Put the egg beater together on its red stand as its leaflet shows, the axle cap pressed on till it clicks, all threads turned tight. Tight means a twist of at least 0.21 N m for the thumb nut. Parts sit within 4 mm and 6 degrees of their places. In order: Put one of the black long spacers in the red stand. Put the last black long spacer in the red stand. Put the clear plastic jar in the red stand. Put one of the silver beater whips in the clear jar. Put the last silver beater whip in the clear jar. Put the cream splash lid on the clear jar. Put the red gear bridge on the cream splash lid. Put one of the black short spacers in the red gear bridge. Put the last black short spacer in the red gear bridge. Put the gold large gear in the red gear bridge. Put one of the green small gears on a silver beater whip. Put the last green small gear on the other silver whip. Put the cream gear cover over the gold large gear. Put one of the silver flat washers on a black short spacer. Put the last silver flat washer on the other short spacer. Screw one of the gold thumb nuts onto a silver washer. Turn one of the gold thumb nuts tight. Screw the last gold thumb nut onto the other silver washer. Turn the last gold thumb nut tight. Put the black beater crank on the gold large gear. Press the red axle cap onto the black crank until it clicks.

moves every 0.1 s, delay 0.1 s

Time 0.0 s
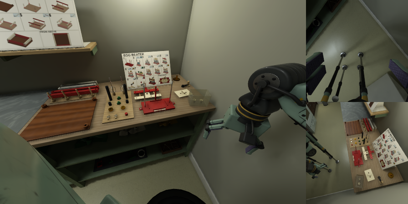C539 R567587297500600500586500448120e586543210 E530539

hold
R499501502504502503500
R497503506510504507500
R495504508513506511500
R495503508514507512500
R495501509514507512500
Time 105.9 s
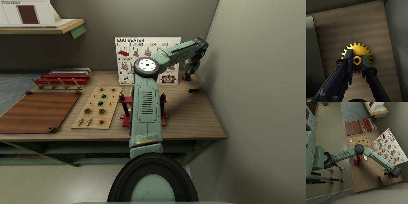C548 R568608413507594533598500480015e495554334 E500548

R493478475500499500500e480478491
R487475465500498500500e470483490
R484474460499498500500e466492491
R480474459499497500500e464498491
R478474460499497500500e467497490
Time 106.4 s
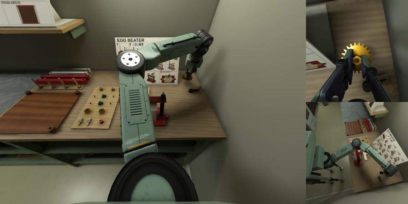C548 R562596398507594534598499482015e483547330 E500548

R475474461499497501500e468501490
R472473463499497501500e470498488
R470473465499497500500e469492483
R468473466499497500500e469488480
R466474467499497501500e468488477
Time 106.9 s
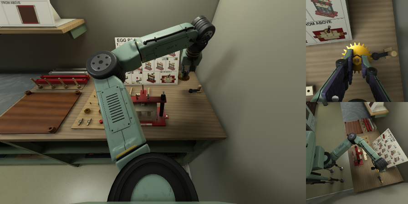C548 R548581378505594535599499487015e465545323 E500548

R465475469499498501500e471489476
R463475470499497500500e470491474
R463476472499497500500e471493474
R461476472499497500500e472495473
R460477473499497501500e472498472
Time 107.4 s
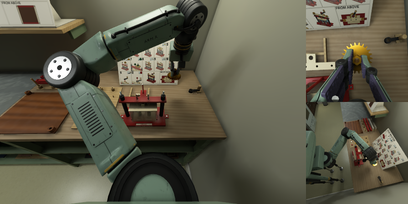C548 R528568362503594535600500492015e448540310 E500548

R458479474499497501500e473499470
R458481474499497500500e473496464
R456482473499497500500e473497461
R456484472e474503463
R458490472499498500500
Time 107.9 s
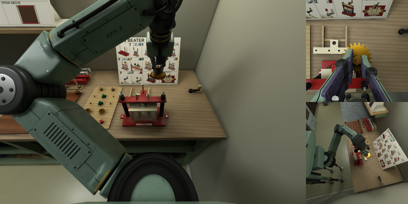C548 R506558348501594535600500497015e433538292 E500548

R462496472499497500500e478506461
R473503477e484499461
R484507484e490501473
R493507493
R497503498
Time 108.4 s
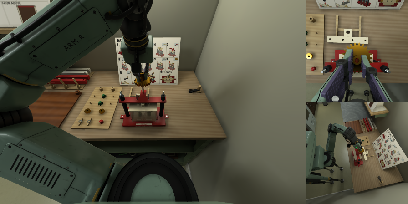C548 R491558336500594534600500500015e422541274 E500548

hold
R500499500
hold
R500502500
R500505500499499501500
R500507500
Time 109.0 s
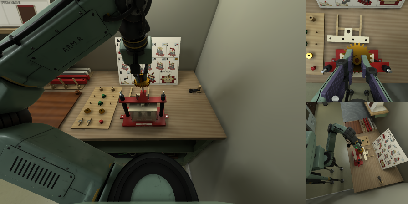C548 R491558336500594534600500500015e422542273 E500548

R500507500
R500504500
hold
hold
R500511500
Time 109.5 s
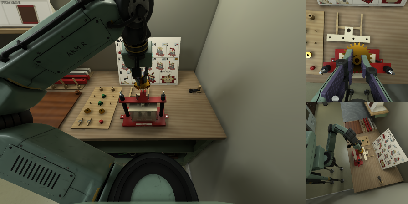C548 R491561336499594533600501501015e422543273 E500548

R500521500
R500524500
R500522500e495510497
R500517500e496507497
R500511500e497505498
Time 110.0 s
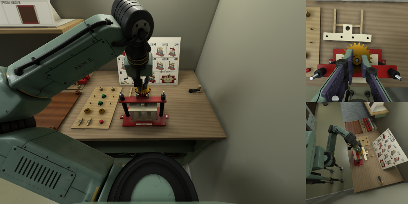C548 R491571336499594533600501501015e420547273 E500548

R500505500
hold
hold
R500501500500500500518
hold
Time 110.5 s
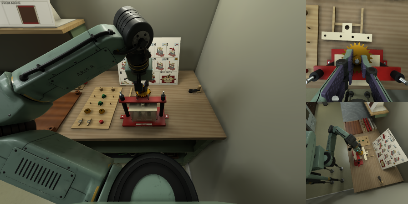C548 R491574336499594533600501501015e419549272 E500548

R500500500
hold
hold
hold
R500490500
